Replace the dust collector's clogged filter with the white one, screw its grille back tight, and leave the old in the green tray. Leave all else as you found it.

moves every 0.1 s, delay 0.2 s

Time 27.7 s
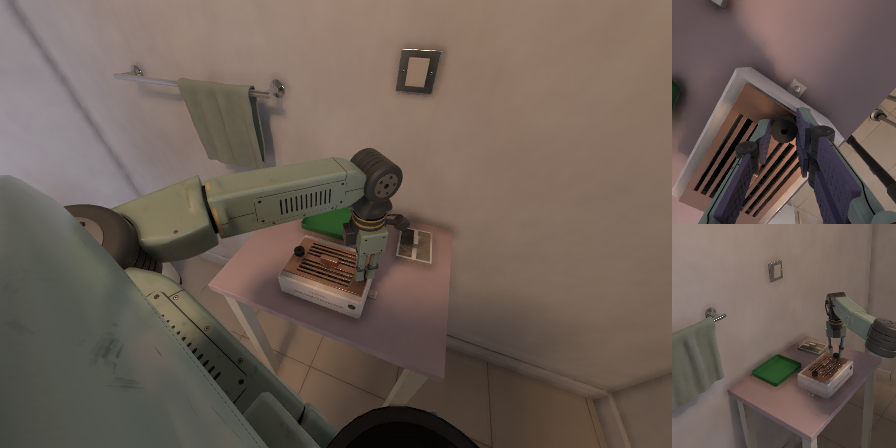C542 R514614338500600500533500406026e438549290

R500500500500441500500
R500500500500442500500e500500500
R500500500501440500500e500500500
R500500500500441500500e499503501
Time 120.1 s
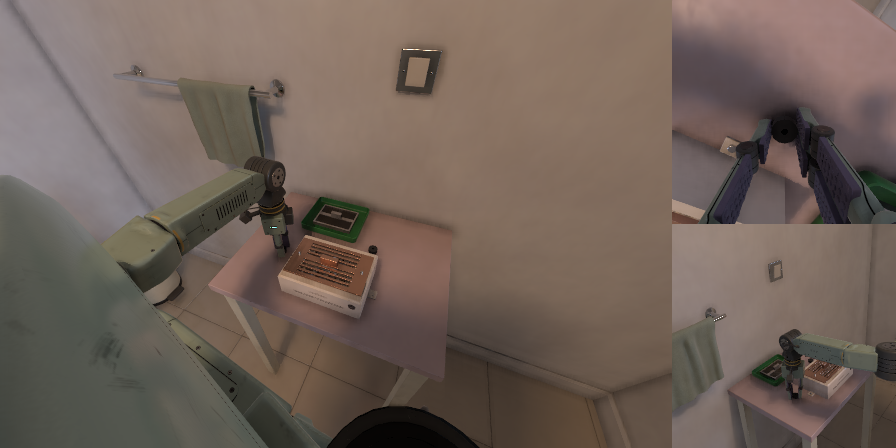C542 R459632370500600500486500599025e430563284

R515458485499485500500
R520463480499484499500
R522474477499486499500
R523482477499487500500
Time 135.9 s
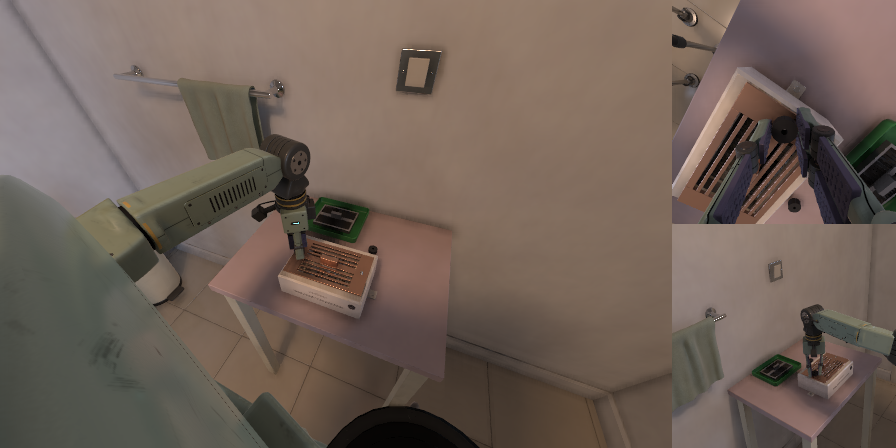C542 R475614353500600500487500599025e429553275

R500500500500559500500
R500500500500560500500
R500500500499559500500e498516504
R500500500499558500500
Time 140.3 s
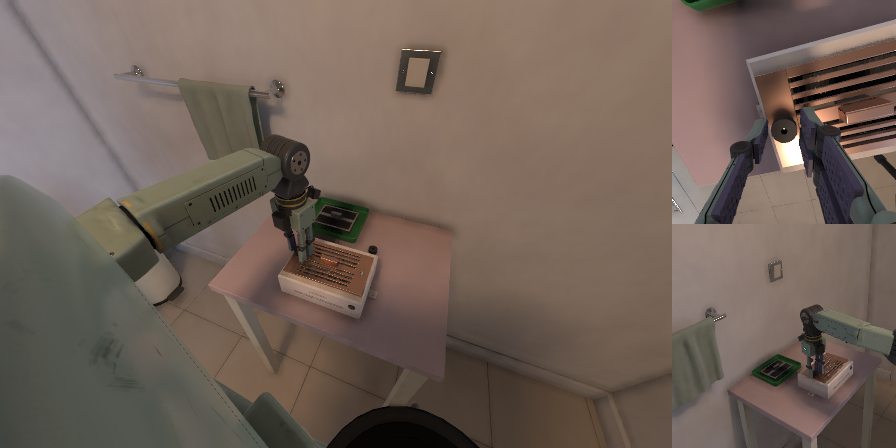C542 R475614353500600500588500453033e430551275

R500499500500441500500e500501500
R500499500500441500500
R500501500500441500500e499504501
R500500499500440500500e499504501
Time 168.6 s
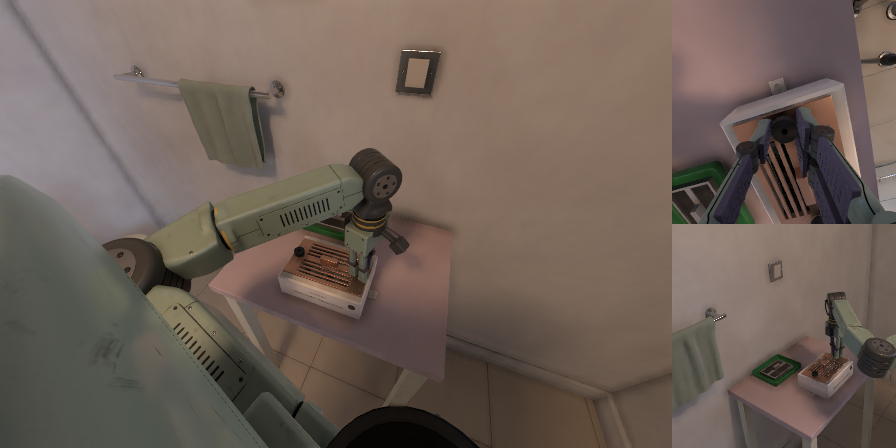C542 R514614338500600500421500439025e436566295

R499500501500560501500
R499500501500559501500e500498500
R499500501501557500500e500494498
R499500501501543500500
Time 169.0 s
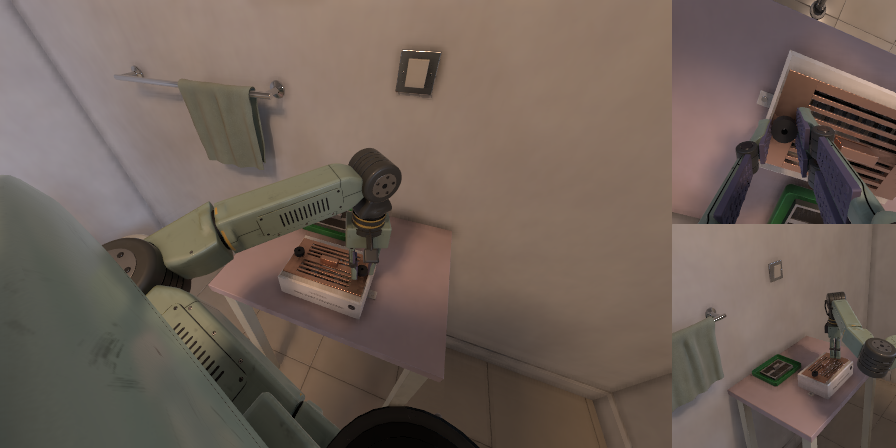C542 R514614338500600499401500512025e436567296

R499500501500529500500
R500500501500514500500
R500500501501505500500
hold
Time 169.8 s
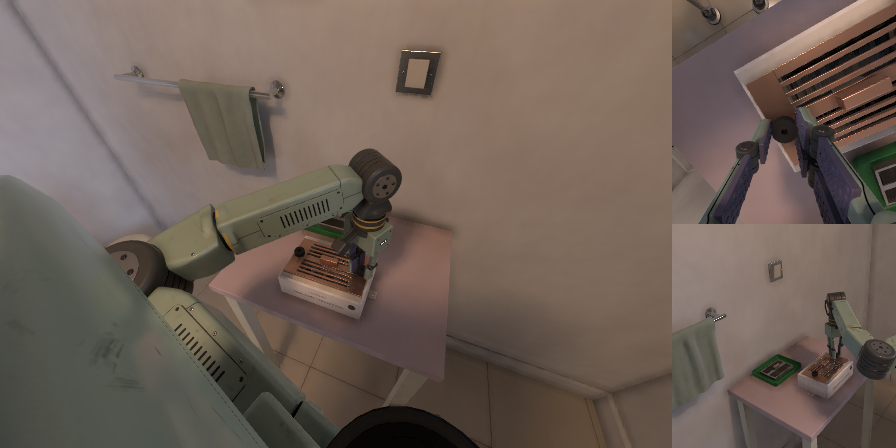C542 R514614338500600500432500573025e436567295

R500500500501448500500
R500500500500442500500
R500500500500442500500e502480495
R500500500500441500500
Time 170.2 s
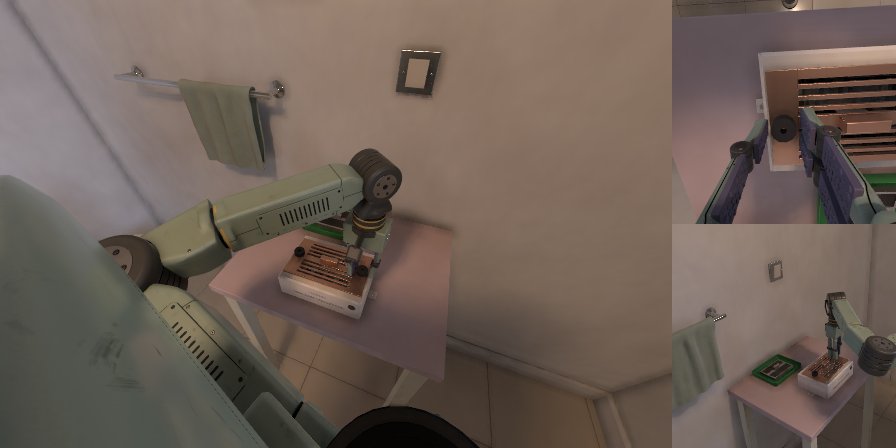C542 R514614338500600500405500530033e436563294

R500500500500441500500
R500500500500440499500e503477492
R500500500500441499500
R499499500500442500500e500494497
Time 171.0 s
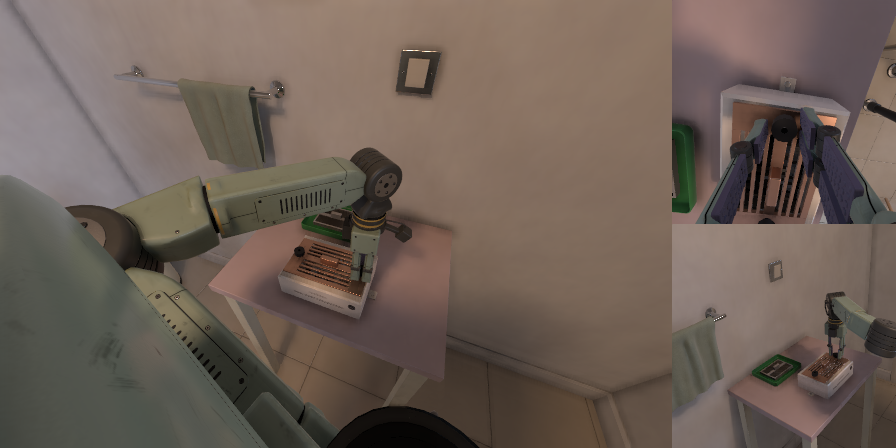C542 R514614339500600500491500400033e438549290

R500500500500440500500e500501501
R500500500500441500500e499504502
R500500500500440500500e500499500
R500500500500442500500e499502500
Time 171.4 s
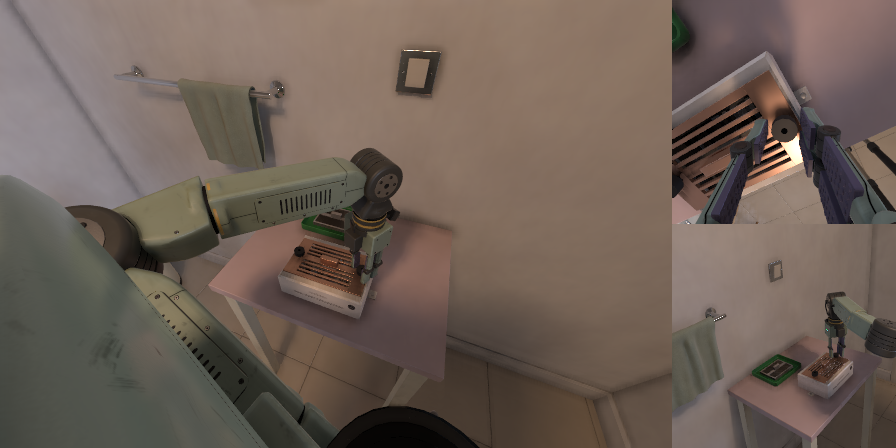C542 R514614339500600500572500430033e438549290

R500500500500440500500e500500500
R501500500500441500500e500499500
R500500500500442500500e500499500
R500500500500442500500e500501500
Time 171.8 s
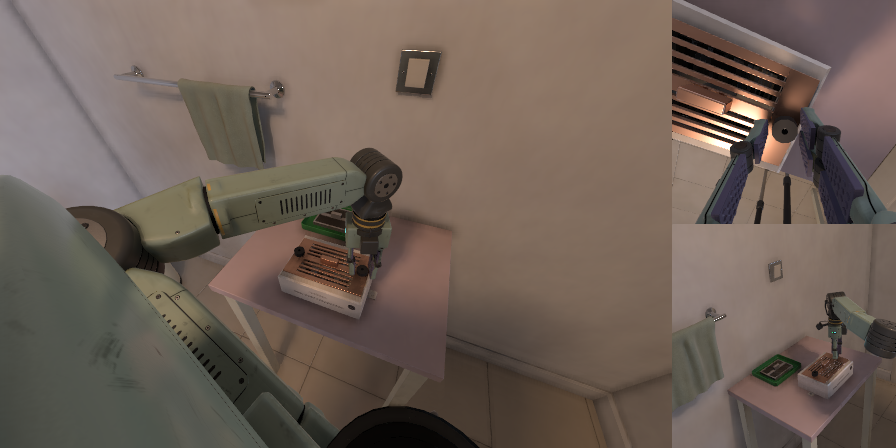C542 R514614339500600500599500514033e438550290

R500500500500440500500e500501500
R500500500500441500500
R500500500500444500500e504483495
R500500500500455500500
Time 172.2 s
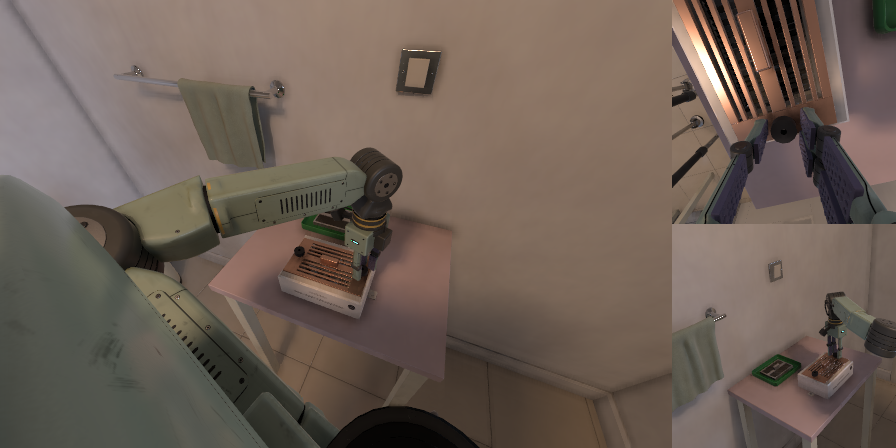C542 R514614339500600500551500586033e438550290

R500500500500471500500e501497499
R500500500500486500500
hold
hold
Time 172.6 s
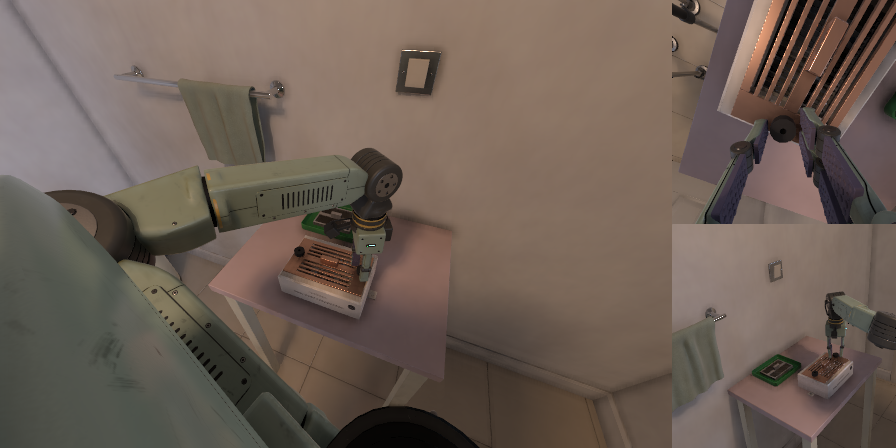C542 R514614339500600500488500599033e439545289

R500500500500509500489
R500500500500520500500e497510503
R500500500500536500500
R500500500500551500500
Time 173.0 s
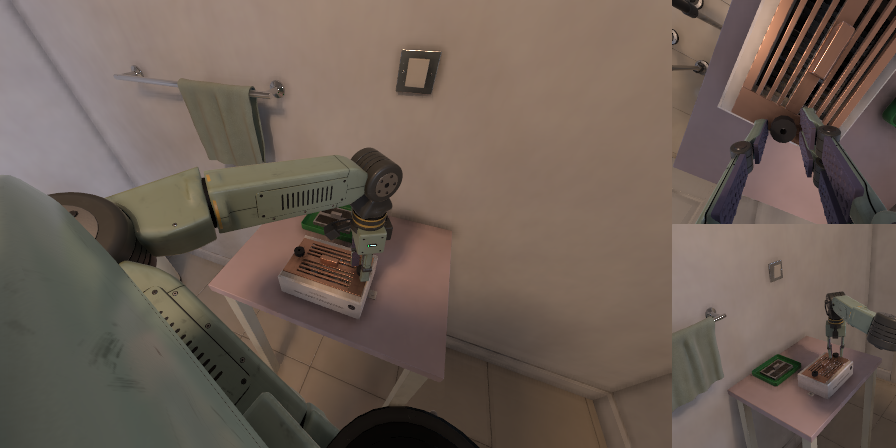C542 R514614339500600500489500599033e439545289

R500500501500558500500
R500500501500559500500
R500500501500559500496e497523507
R500500501500559500500
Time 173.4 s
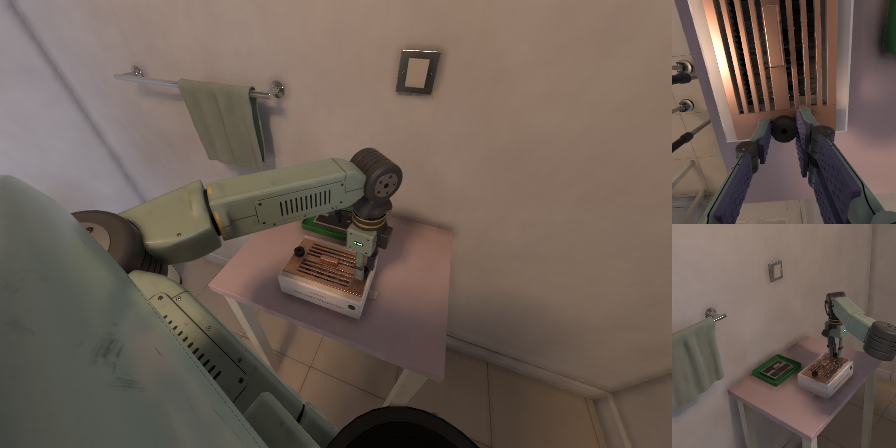C542 R514614338500600500564500577025e437555292

R500500501500558500500
R500500500500559500500
R500500500500560500500
R500500500500559500500e499504500
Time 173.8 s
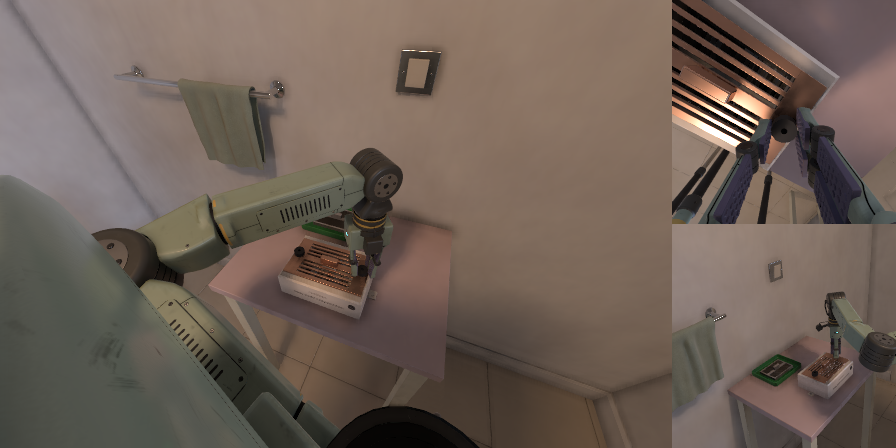C542 R514614338500600500599500510025e436562294

R500500500500559500500e499500499
R500500500500559500500
R500500500500560500500e499500499
R500500500500559500500e501495499
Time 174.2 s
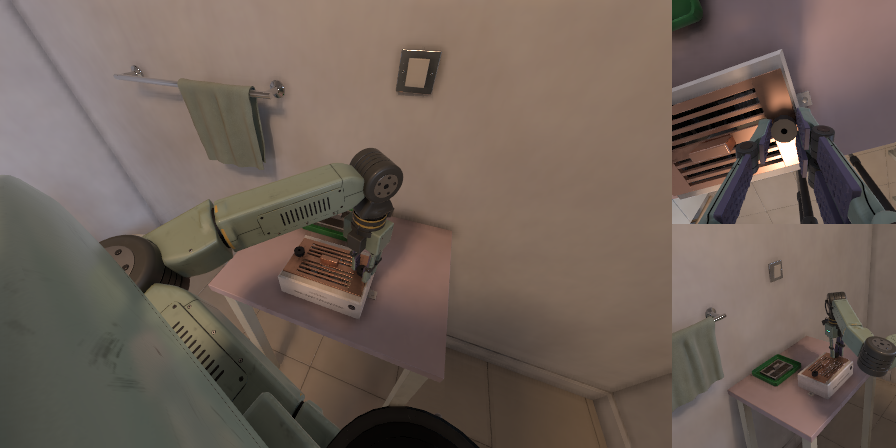C542 R514614338500600500570500429025e436565295

R500500500499559500500
R500500500499559500500e500499500
R499500500500560500500
R499500500500560500500e500501500
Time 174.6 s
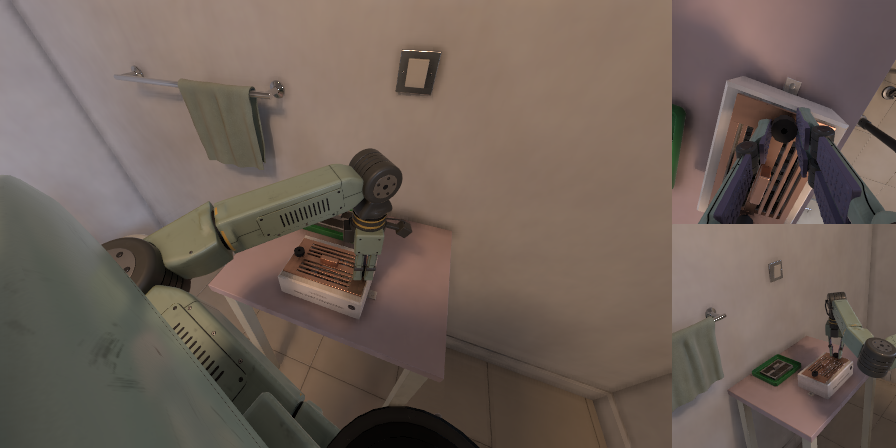C542 R514614338500600500489500401025e436567295

R500500500500559500500e500493498
R500500500500558501500
R500500500500559501500e501502502
R499500501500559500500e501498500
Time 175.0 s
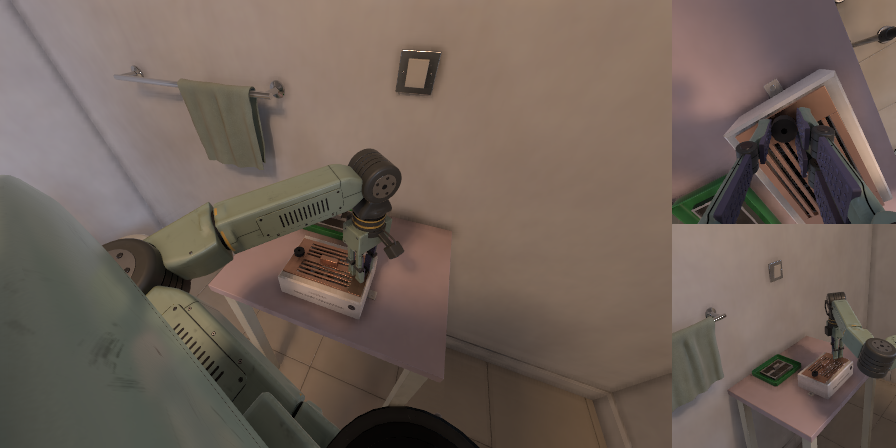C542 R514614338501600500415500447025e436565295

R499500501500558500500
R499500501500556500500
R500500501500543500500
R500500501500529500500
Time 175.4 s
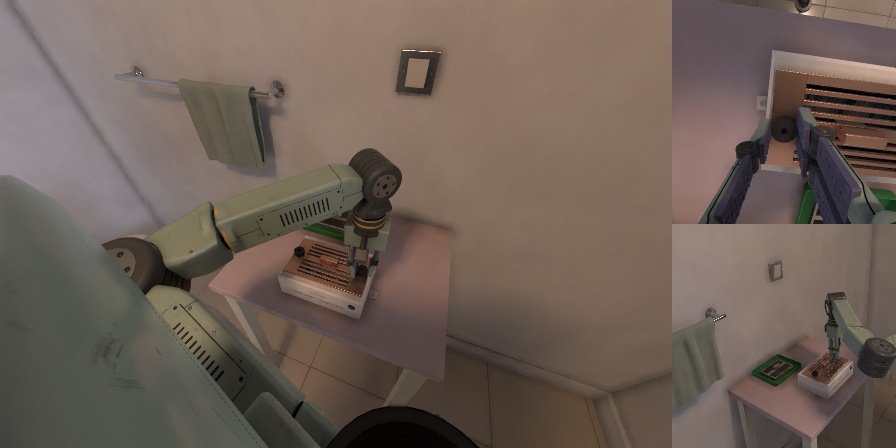C542 R514614338500600500406500534025e436567295

R500500501500514500500
hold
hold
R499500501500491500510
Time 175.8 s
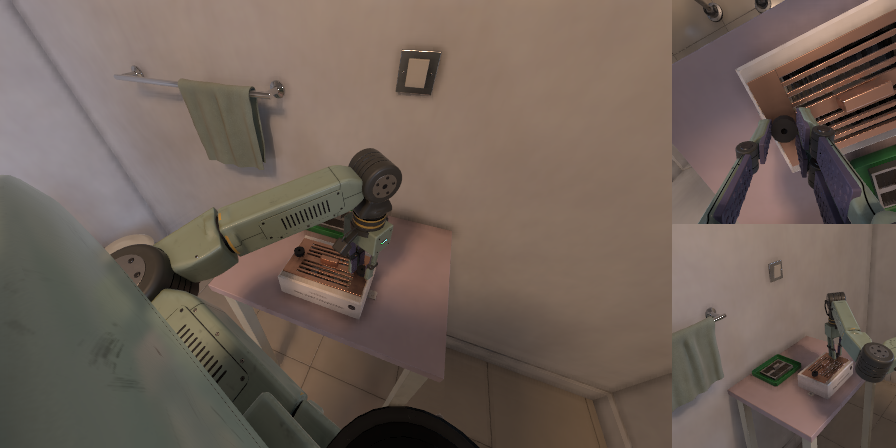C542 R514614338500600500431500573025e436571297

R499500501500480500508
R500500500500463500500
R500500500500448500500e500481495
R500500500500443500500
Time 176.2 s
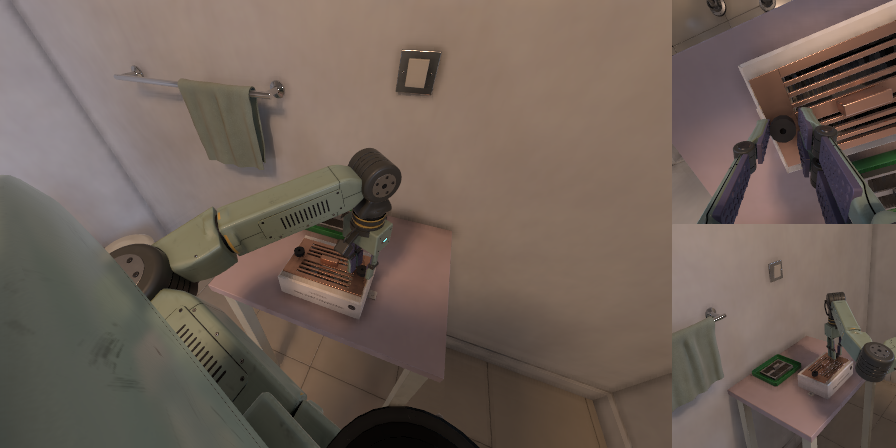C542 R514614339500600500422500563032e436570296

R500500500501442500500
R500500500501441500500
R500500500500441500500
R500500500500442499500
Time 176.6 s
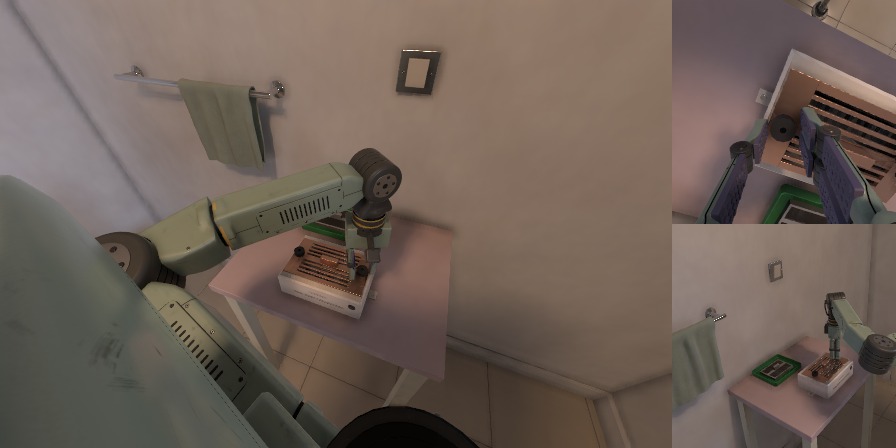C542 R514614339500600500401500485033e436562294

R500500500500441499500
R500500499500441500500
R500500500500441500500
R500500500500441500500e501494498
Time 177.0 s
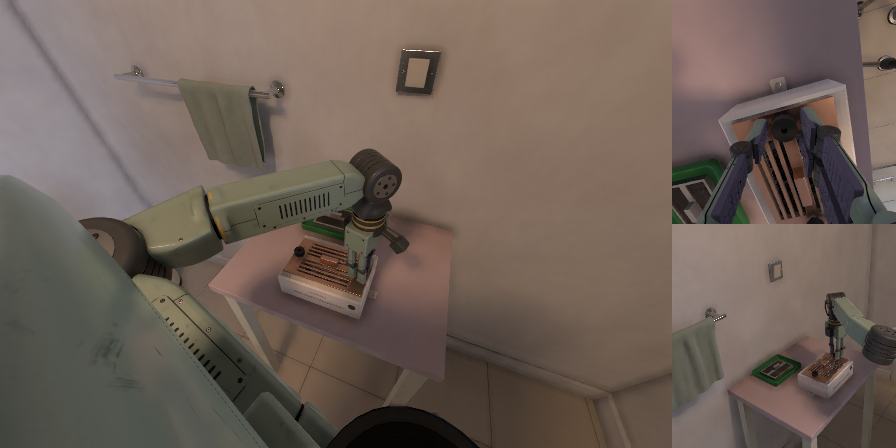C542 R514614339500600500449500414033e437554291

R500499500500441500500
R500500500501442500500e499502500
R500500500501441500500e499501500
R500500500500441500500e499505502
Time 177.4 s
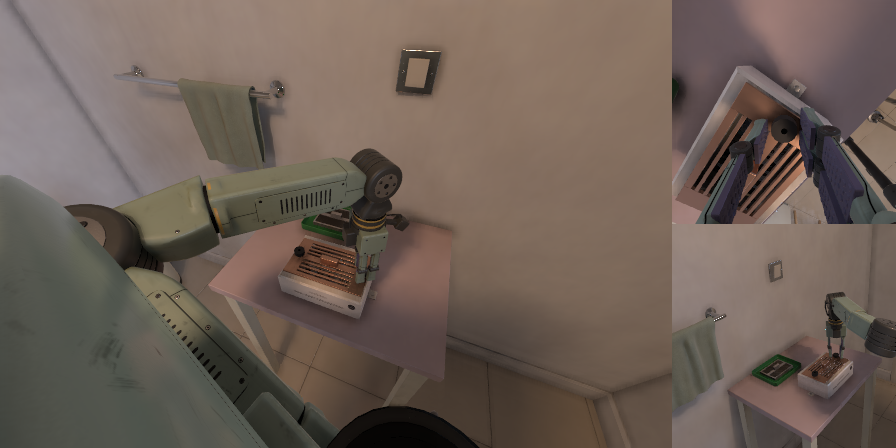C542 R514614338500600500535500406033e438548290

R500500500500441500500
R500500500500441500500e500501500
R500499500500441500500e500500500
R500500500500441500500e499504501
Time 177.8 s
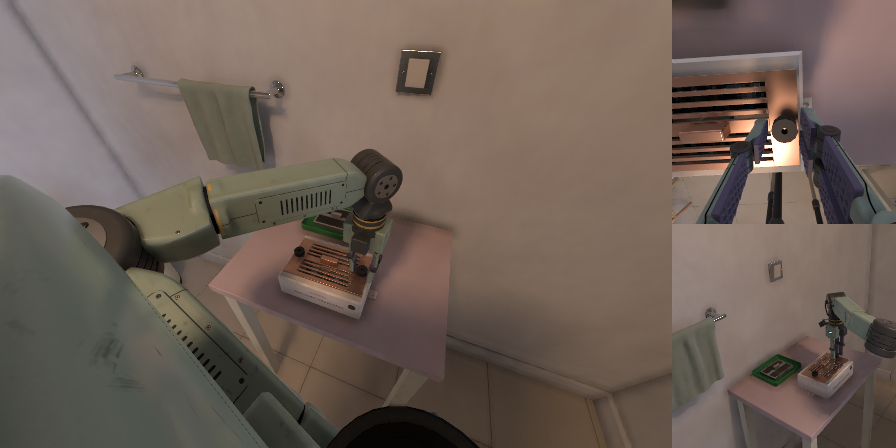C542 R514614338500600500595500469033e438549290

R500500500500442500500e500500500
R500500500500442500500e499503501
R500500500500441500500e500500500
R500500500501441500500
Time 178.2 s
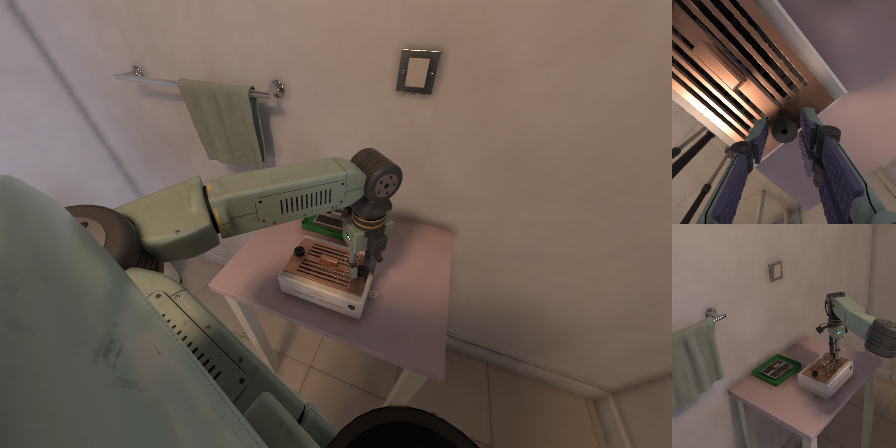C542 R514614338500600500584500554033e438549290

R500500500500444500500e502490497
R500500500500456500500e499504502
R500501500500470500500
R501500500500486500500
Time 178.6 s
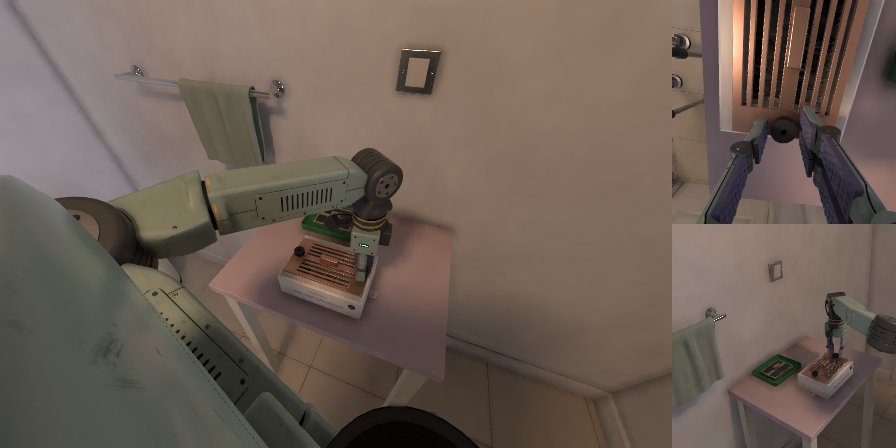C542 R514614339500600500513500599033e438547290

R500499500500496500500
R500500500
hold
R500500500500502500489
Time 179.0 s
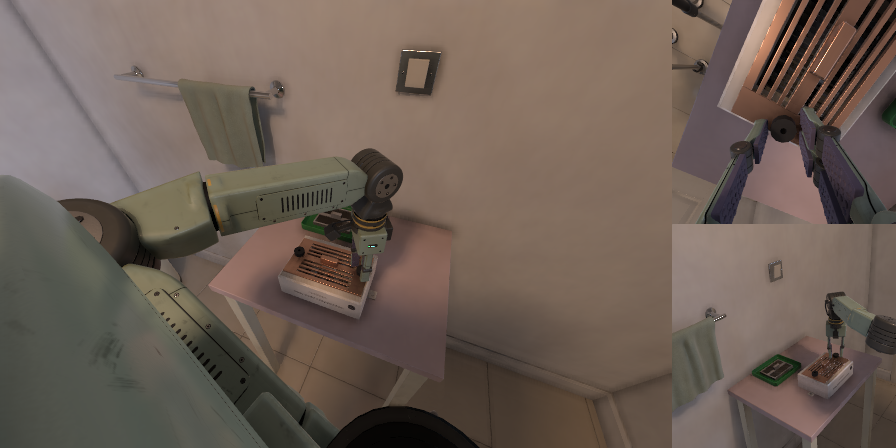C542 R514614339500600500484500599033e438547290

R500500500500509500500
R500500500500519500500
R500500500500536500500
R500500501500551500500e496521506
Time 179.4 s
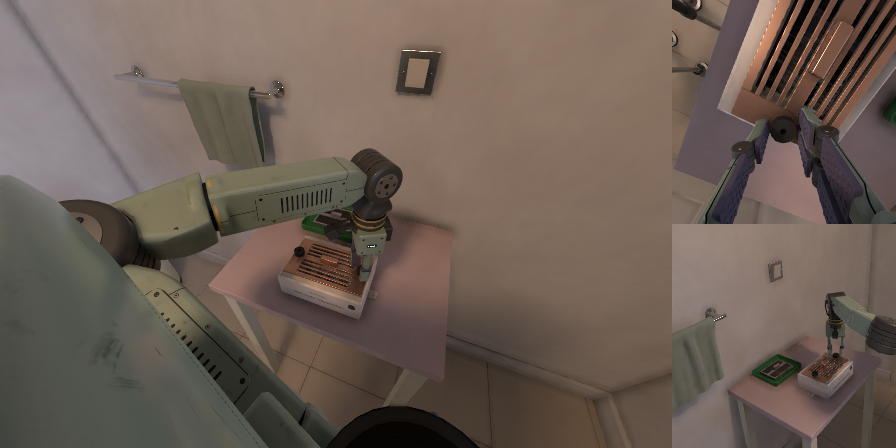C542 R514614338500600500494500600026e438549290

R500500501500558500500
R500500501500560500496
R500500501500559500500
R500500501500559500500
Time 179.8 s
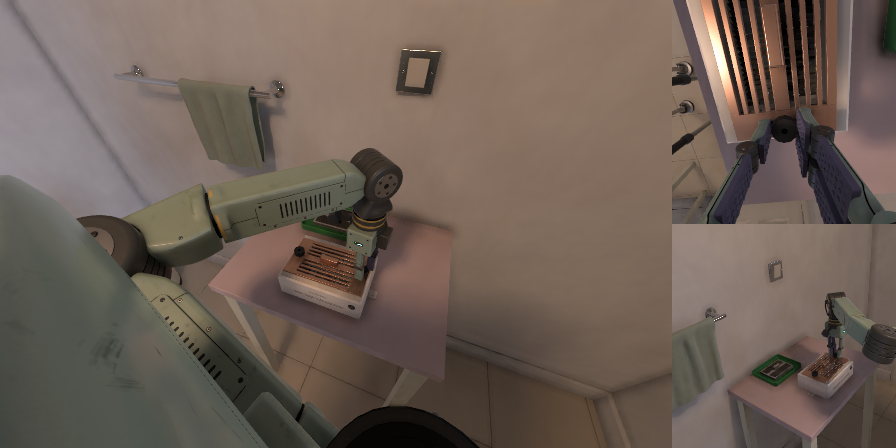C542 R514614338500600500556500583025e437555292

R500500501500559500500
R500500501500559500500
R500500501500559500500e499512503
R500500500500560500500e499503500
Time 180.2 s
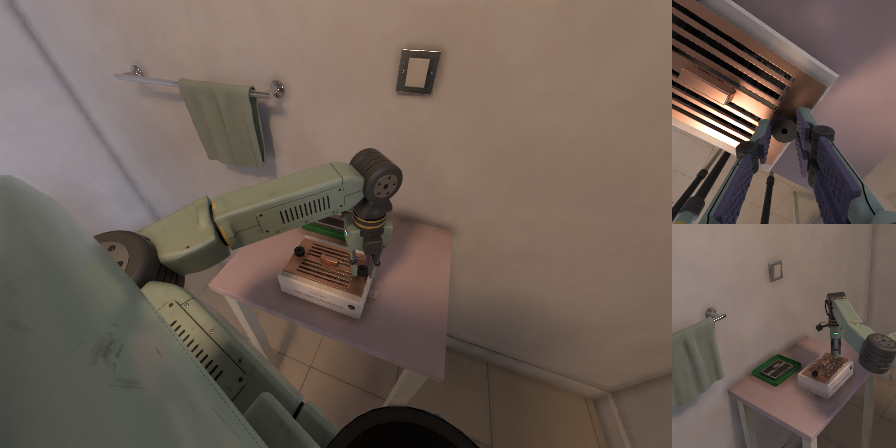C542 R514614338500600500600500508025e436563294

R500500500500558500500
R500500500500558500500e500501500
R500500500500558500500e501494499
R500500500500558500500
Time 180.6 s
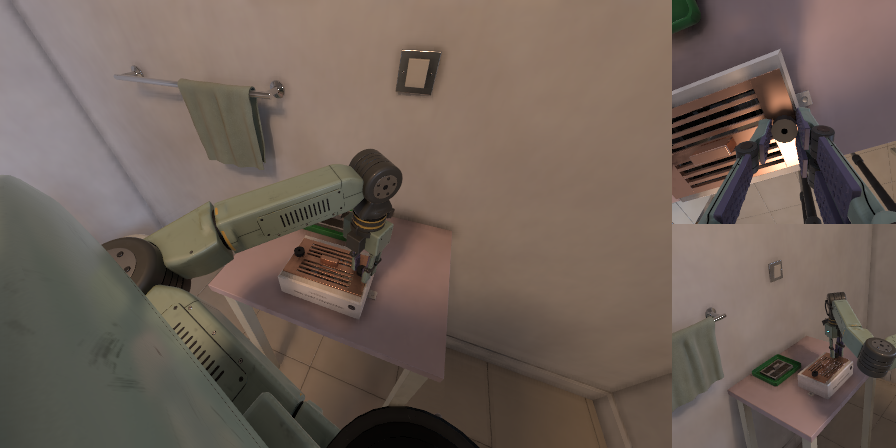C542 R514614339500600500568500427025e436567295

R500500500500559500500e501499500
R500500500500560500500e500497499
R500500500500560500500
R499500500500559501500e501497500
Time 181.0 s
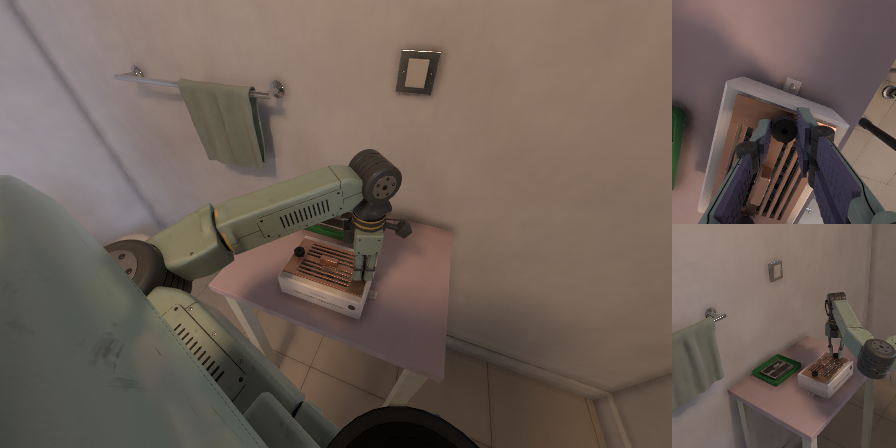C542 R514614338500600500487500401025e436566295

R499500500500559501500e501496500
R499500500500560501500
R499500500500559501500e501497500
R499500500500559501500e500495499
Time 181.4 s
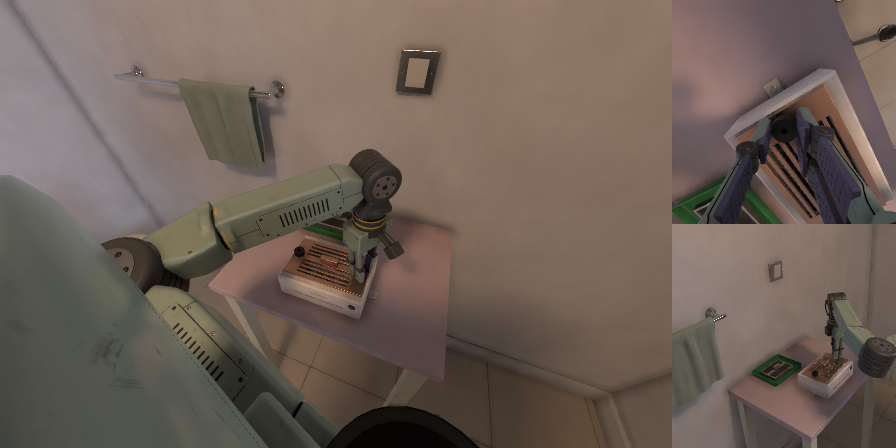C542 R514614339500600500414501448025e436566295

R499500501500558501500
R499500501500556501500
R499500501500544501500
R499500501500529501500
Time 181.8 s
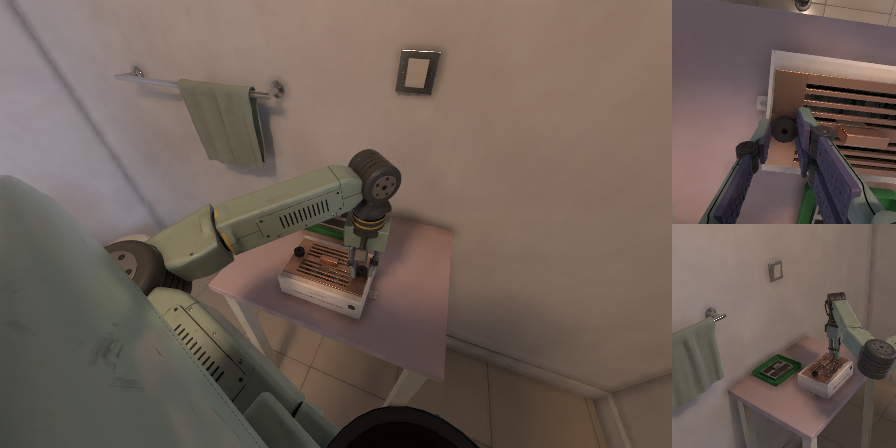C542 R514614338501600500410501544025e436570296

R499500501500514500500
hold
hold
R500500500500500500500
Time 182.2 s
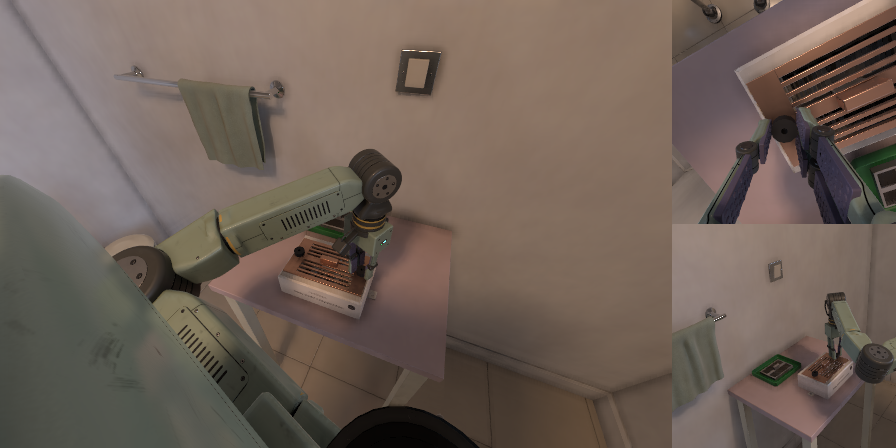C542 R514614338500600500433501574025e436572297

hold
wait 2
R499500501500491500510
R499500501500479500508
R499500501500462500500
